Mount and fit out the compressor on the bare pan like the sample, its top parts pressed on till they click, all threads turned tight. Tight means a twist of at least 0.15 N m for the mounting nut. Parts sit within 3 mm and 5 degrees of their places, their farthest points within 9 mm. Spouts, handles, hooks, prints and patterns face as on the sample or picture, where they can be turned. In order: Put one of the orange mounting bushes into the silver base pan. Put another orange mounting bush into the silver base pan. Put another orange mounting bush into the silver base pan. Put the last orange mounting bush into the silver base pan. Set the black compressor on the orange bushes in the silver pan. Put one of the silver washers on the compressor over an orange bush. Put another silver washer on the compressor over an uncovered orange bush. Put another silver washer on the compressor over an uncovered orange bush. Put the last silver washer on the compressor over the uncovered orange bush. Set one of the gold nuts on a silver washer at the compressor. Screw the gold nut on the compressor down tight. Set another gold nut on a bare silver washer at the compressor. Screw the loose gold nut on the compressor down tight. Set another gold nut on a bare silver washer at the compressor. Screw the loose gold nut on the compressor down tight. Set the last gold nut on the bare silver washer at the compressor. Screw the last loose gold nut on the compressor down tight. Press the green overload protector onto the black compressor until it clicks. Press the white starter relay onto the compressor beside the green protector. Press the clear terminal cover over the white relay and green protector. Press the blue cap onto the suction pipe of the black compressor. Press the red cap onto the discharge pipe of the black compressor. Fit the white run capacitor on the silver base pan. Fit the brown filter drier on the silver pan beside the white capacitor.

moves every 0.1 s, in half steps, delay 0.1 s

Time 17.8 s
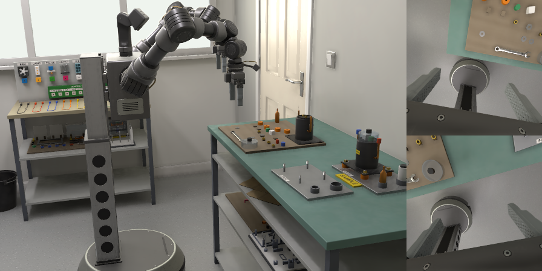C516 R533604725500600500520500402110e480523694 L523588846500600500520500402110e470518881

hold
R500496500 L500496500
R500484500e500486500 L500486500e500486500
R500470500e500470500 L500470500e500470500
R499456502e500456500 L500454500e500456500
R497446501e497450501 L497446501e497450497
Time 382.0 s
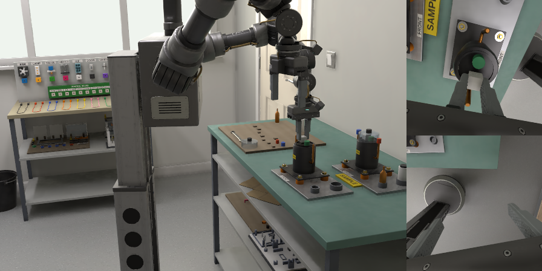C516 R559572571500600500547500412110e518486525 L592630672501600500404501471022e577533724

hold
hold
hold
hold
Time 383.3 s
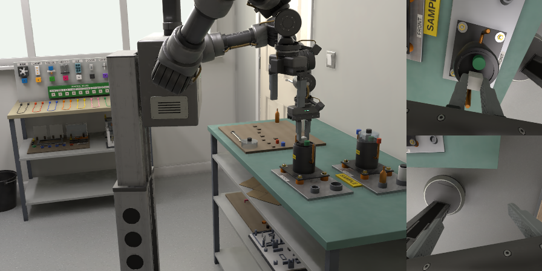C516 R558572571500600500547500412110e518486525 L592630672501600500404501471022e577534724

hold
hold
hold
L499512502
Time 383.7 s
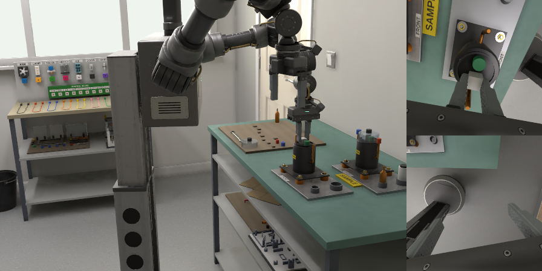C516 R559572570500600500547500412110e518486525 L592631672500600500404500471022e577534724

L499504502500500500512
L499502502
hold
L497500501
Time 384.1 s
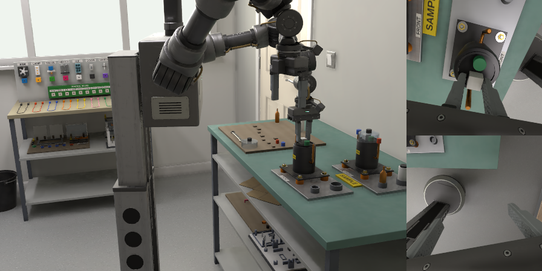C516 R559572571500600500547500412110e518486525 L592632672500600500404500471034e577534724

L498494499
L498476499
L499460506
L499462537500494500500
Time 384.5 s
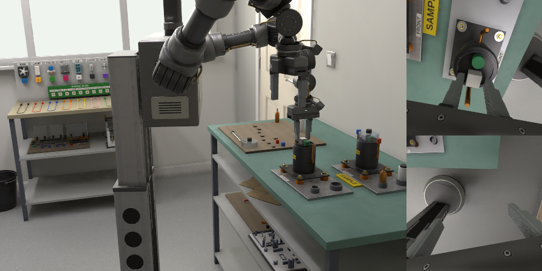C516 R559572571500600500547500412110e518486525 L592627672500600500404500471034e576531725

L493478571500488500503e483480569
L492494599500482500500e478488586
L492508605500482500500
L494534595499484502500
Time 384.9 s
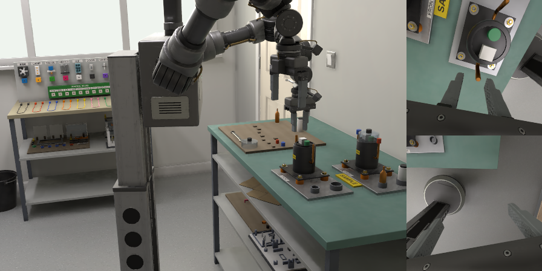C516 R559572571500600500547500412110e518486525 L591625689500600500408500461037e572529741

L494560576499486502500
L494578560502488501500
L495582552502490501500
L496574544500492500500
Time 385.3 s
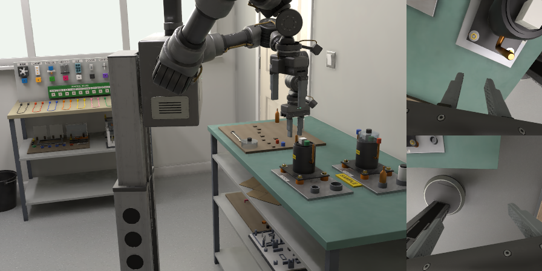C516 R559572571500600500547500412110e518486525 L590639703499600500412499453037e570539752

L498558536e494536519
L497532523501496498500
L499512508
hold
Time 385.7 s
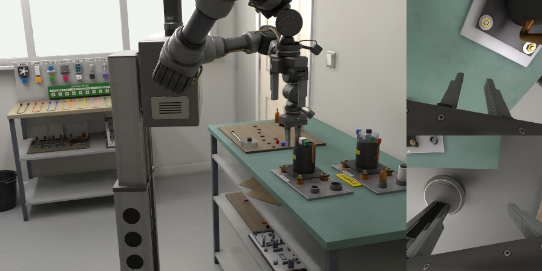C516 R559572571500600500547500412110e518486525 L589647708500600500413500451037e569544755

hold
hold
B500500505
B500500519
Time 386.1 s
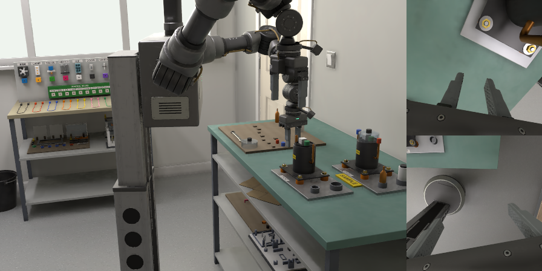C516 R559572571500600500547500412110e518486525 L589647708500600500413500450037e569544755

L499500502 B500500538
R500500504 L498500504 B500500553
R501498507 L499500506 B500500559
R501498507 B500500554
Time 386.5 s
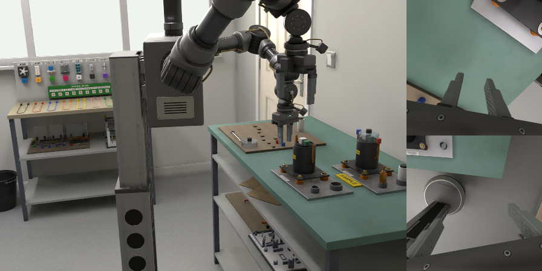C516 R569572584500600500559500419110e535486533 L580647724500600500421500439037e554544768

L499500502 B500500539
B500500519
R498502490 L499498491
L501498492
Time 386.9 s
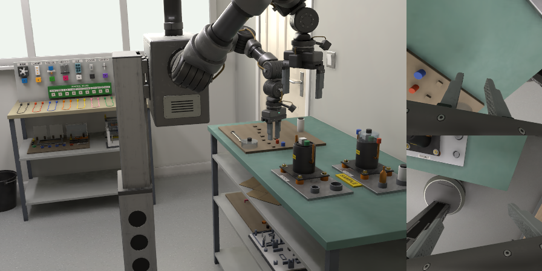C516 R574572593500600500564500424110e543486539 L574647733500600500425500433037e545544775

hold
hold
hold
R499498502
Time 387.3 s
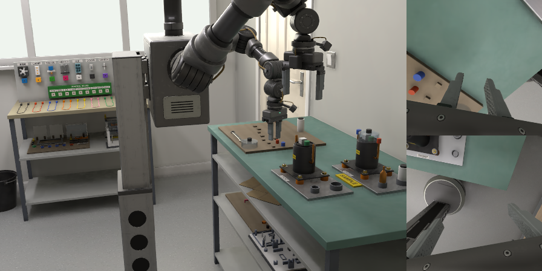C516 R573572592500600500564500423110e543486539 L574647733500600500425500434037e545544774

hold
hold
hold
hold
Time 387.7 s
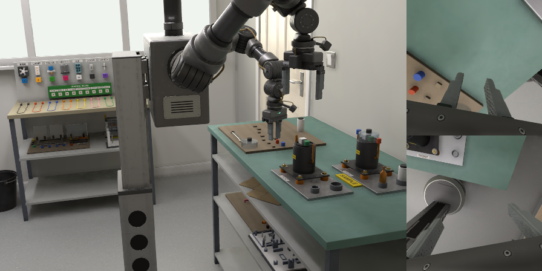C516 R573572592500600500564500423110e543486539 L574647732500600500425500434037e545544774

L488500519500496500500
L474502535500492500500
L462502553500488500500
L452502566500486500500
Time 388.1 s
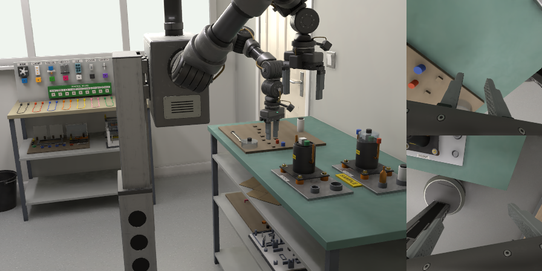C516 R574572592500600500564500423110e543486539 L570647738500600500428500430037e540544780

L445502577500484500500
L445504579500482500500
L449504574500482500500e423516563
L456504562500486500500
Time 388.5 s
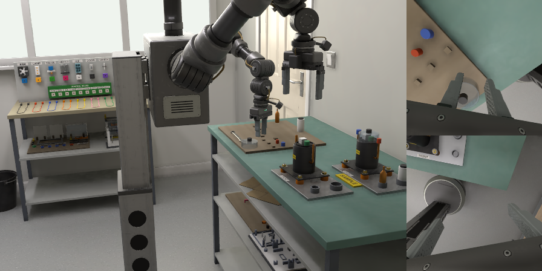C516 R573572592500600500564500423110e543486539 L560647754500600500437500422037e526546793

L469514541500492500500
L484522522500496500500
L495518507
hold
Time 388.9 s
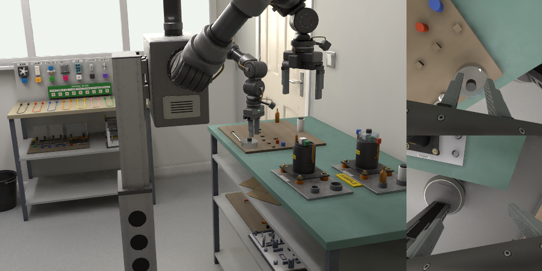C516 R573572592500600500564500423110e542486539 L555651759500600500441500420037e520549797

hold
hold
hold
L490508509
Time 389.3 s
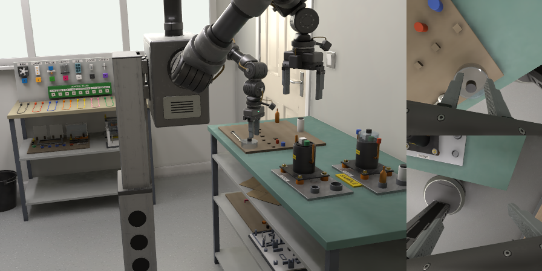C516 R573572592500600500564500423110e543486539 L555651759500600500441500420037e520549797

L480516517
L474522519
L478522517
L485520509
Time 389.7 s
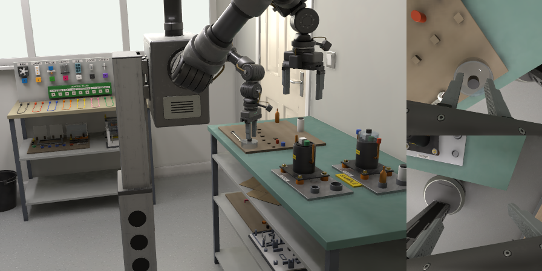C516 R573572592500600500564500423110e543486539 L551655763500600500440500420037e516551799

L496516505
L500510500
hold
hold
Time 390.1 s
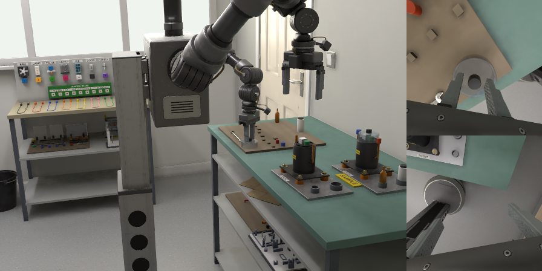C516 R574572592500600500564500423110e543486539 L551657763500600500441500420037e516553799

L500500500502500501473
hold
hold
hold
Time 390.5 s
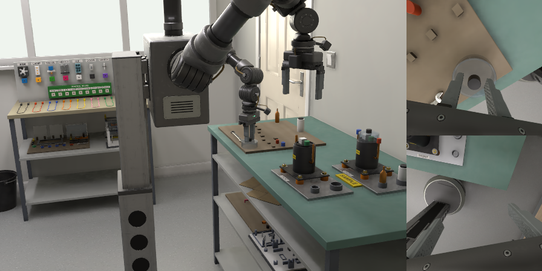C516 R573572592500600500564500423110e543486539 L551657763500600501440500420022e516553799

hold
hold
hold
hold
L501476498
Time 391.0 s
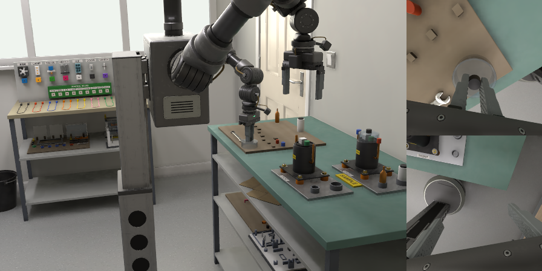C516 R573572592500600500564500423110e543486539 L551657763500600501441500420019e516553799

L504452491
L518442462498504499500
L529448432500510500500e553466468
L540450413500512500500e573464451
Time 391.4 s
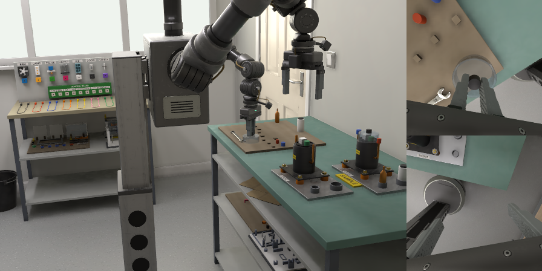C516 R573572592500600500564500423110e543486539 L553647757500600500438500421019e520547797

L545450406500514500500e581462439
L543452405499514502500
L543452405500514500500
L540454406500512500500
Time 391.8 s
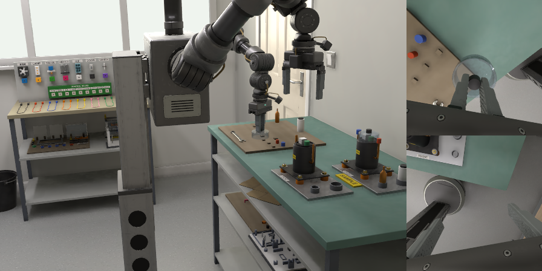C516 R574572592500600500564500423110e543486539 L562638737500600500431500428019e536540784

L542452407500512500500
L542452407500514500500
L542452407500514500500e551466422
L543452405500514500500e546462418
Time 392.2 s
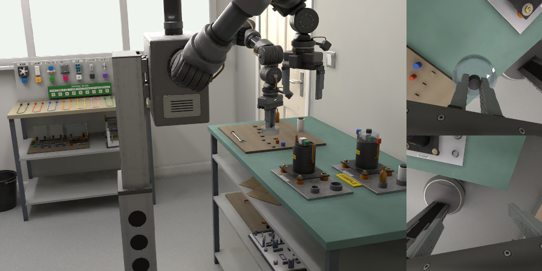C516 R574572592500600500564500423110e543486539 L571628719500600501425500434019e548534769

L543452405500512500500e542460411
L542454407500512500500e537460409
L543458405498514499500e530452404
L544468402498514499500e528462399
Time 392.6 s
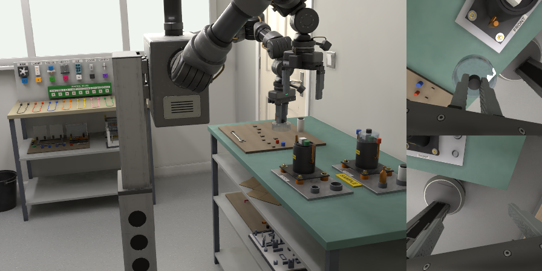C516 R573572592500600500564500423110e543486539 L579619700500600500419500441019e555526750

L544480402500514500500e526480398
L545488400500514500500e525496395
L545490400500514500500e519498395
L544492403498514499500
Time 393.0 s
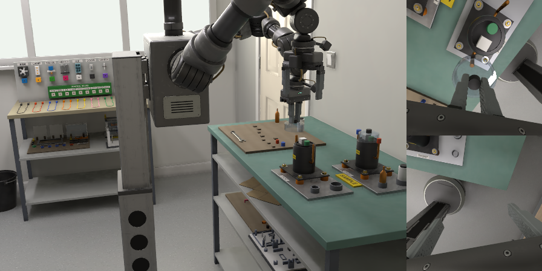C516 R574572592500600500564500423110e543486539 L589616680499600501414500449019e560523729

L538496412499512497500
L526508439499508497500
L513518469501506498500
L507516490500502500500
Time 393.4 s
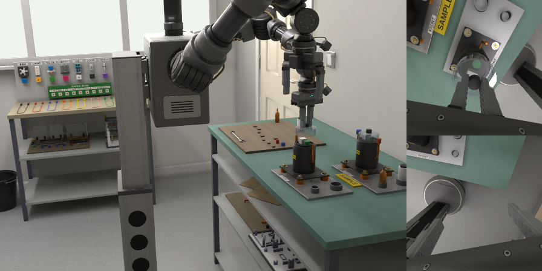C516 R573572592500600500564500423110e543486539 L594617666500600500411500455019e562526714

hold
hold
hold
hold
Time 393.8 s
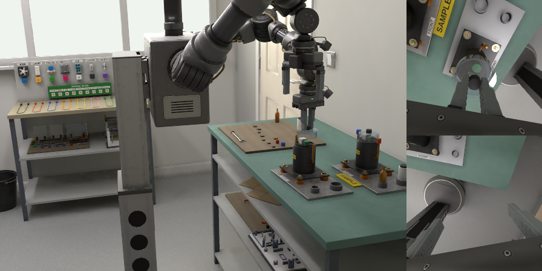C516 R574572592500600500564500423110e543486539 L595618666500600500411500455019e562526713

L497500501
L498502506
L496504509
L493504510
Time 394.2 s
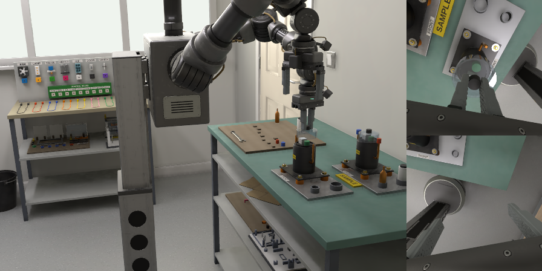C516 R574572592500600500564500423110e543486539 L594618667500600500411500455019e562527714

L493506510
L494506508
L495506507
L496508505
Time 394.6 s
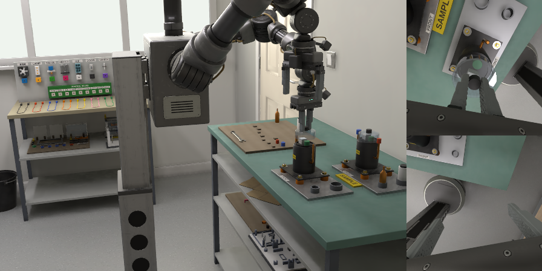C516 R573572592500600500564500423110e543486539 L593620668500600500411500455019e562527716

L498510504
L499512502
L500510500
L498510499
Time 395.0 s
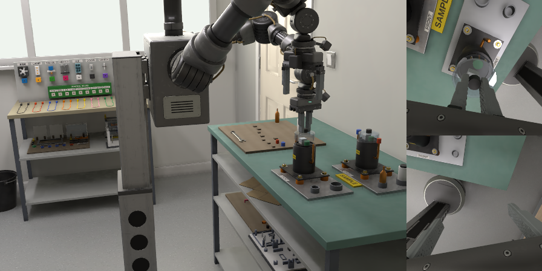C516 R573572592500600500564500423110e543486539 L593622669500600500411500455019e563529717

L498510499
L498512499
L500512500
L500510500
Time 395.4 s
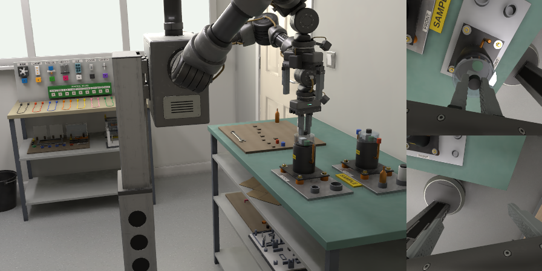C516 R573572592500600500564500423110e543486539 L593624669500600500411500455019e563531717

L500510500
L500510500
L500512500
L499512502
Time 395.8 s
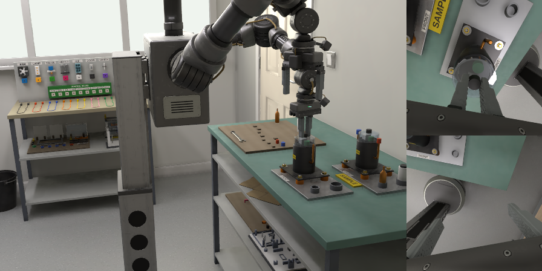C516 R574572592500600500564500423110e543486539 L593626669500600501411500455019e563532716

L497512501
L499500502
hold
hold
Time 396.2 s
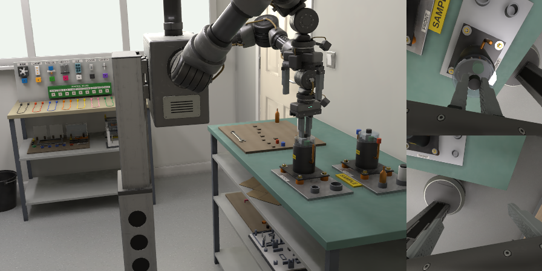C516 R574572592500600500564500423110e543486539 L593626669500600501411500455019e563532716

hold
hold
hold
L497500501498500499512
L497496501
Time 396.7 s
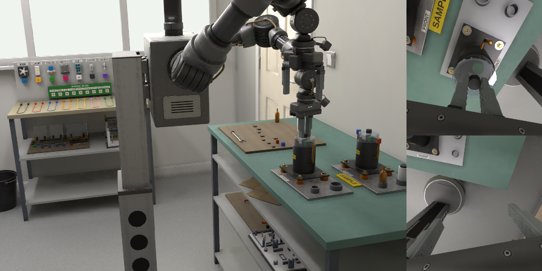C516 R574572592500600500564500423110e543486539 L593626669500600500411500455019e563532716

L497474503
L498452510
L502460546500492500500
L502484588500482500500
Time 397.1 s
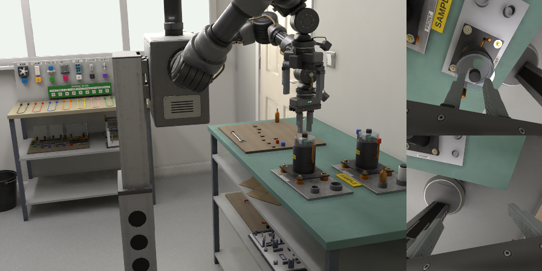C516 R573572592500600500564500423110e543486539 L593620672500600500411500454031e562528720

L503512614499476502500
L503530619499476502500e487514597
L502542616500476500503e485522591
L501544609500478500500e483528586
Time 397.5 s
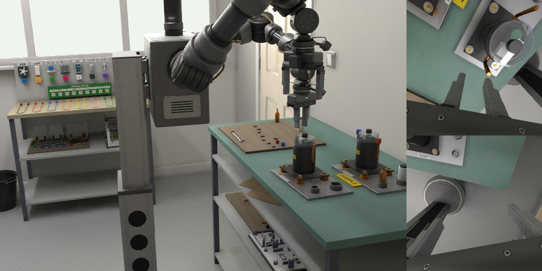C516 R574572592500600500564500423110e543486539 L594624695500600500420500440031e560530740

L499546608500478500500e480532583
L502548607500478500500e477528573
L501550609500476500500
L502550612500476500500
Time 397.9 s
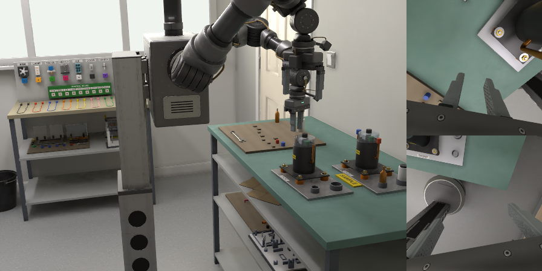C516 R573572592500600500564500423110e542486539 L594634717500600499431499428034e555536756

L501550609500478500500
L503550610501478498500
L502550607501478498500
L502548607500478500500e472530545
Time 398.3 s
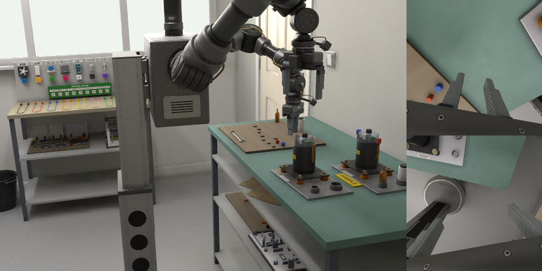C516 R573572592500600500564500423110e542486539 L594644739500600499443500418034e549544768

Re500500500 L502546603502478501500e479528534
L503542595502480501500e484528528
L502540566501486498500e488526519
L501540539
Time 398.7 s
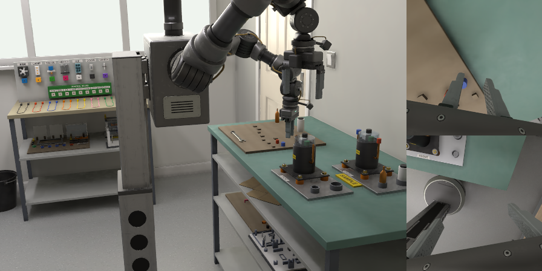C516 R573572592500600500564500423110e543486539 L595653758500600500454500411034e546550774

L501524513500498500500
hold
hold
L498500499
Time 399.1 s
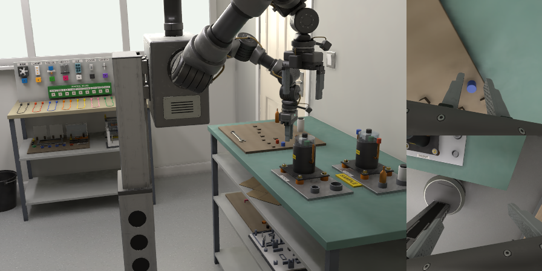C516 R574572592500600500564500423110e542487539 L595656759500600500455499411034e546552774

hold
L497500501500502500500
L496500500501510498500
L495502502501516498500
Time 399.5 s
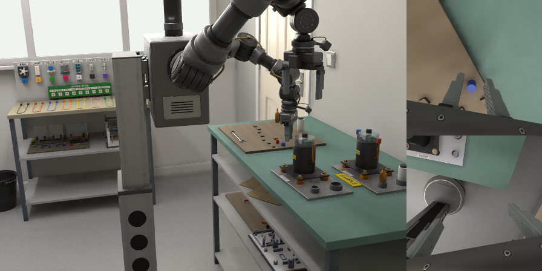C516 R573572592500600500564500423110e542487539 L594656759500600500453500412034e545552774

L492502503500520500500
L491502505500522500500e490506509
L489502504500524500500e493508512
L489504506500526500500e493508512
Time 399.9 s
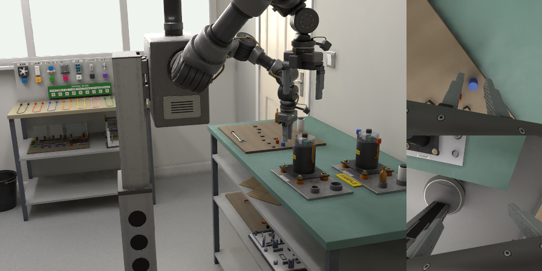C516 R574572592500600500564500423110e543486539 L593657760500600500440500420034e544553776

L489502504500526500500e495496507
L489500504500524500500e495494507
L489500504500524500500
L489504504500524500500
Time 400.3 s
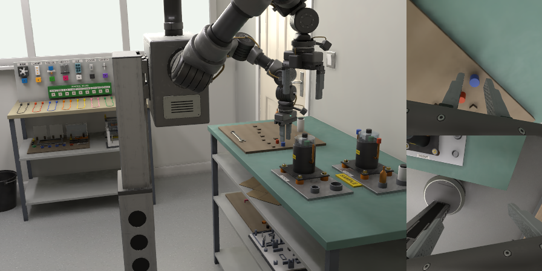C516 R573572592500600500564500423110e543486539 L590657761500600500427500432034e543552777

L491504505500524500500e493510510
L492508503500520500500e492516509
L492518503500516500500
L497524503500510500500
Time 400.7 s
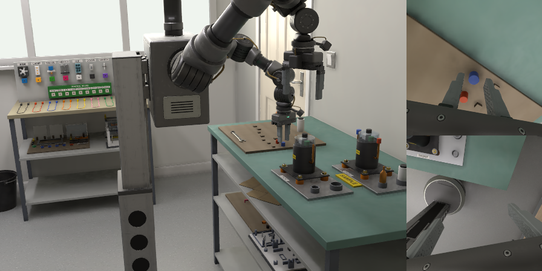C516 R573572592500600500564500423110e543486539 L589659762500600500418500443034e541554779

L497526501
L500518500
hold
L500502500
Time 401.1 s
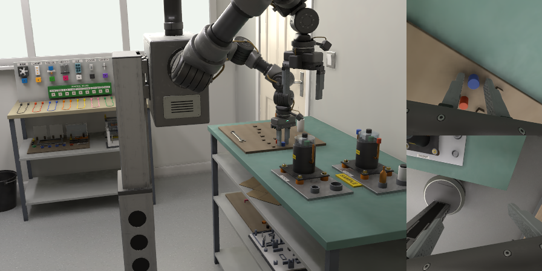C516 R574572592500600500564500423110e543486539 L589663762500600500417500445034e542557778

hold
L500500500500500500474
hold
hold
hold
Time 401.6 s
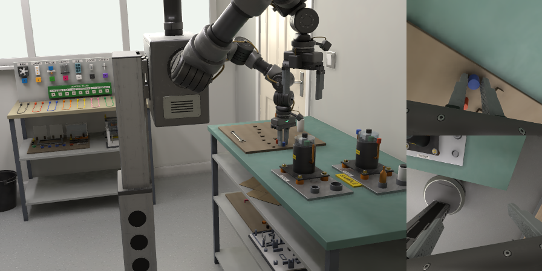C516 R573572592500600500564500423110e543486539 L589663762500600500417500445018e542557778

hold
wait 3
L499476497
L499454491
L501442461500504500500
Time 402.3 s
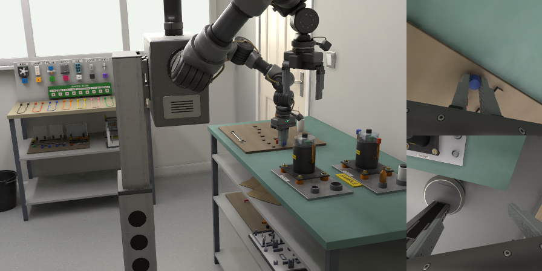C516 R574572592500600500564500423110e543486539 L589660762500600500417500444017e541554779

L500446428500508500500
L502450405500510500500e526464470
L501452400500510500500
L501452400500512500500
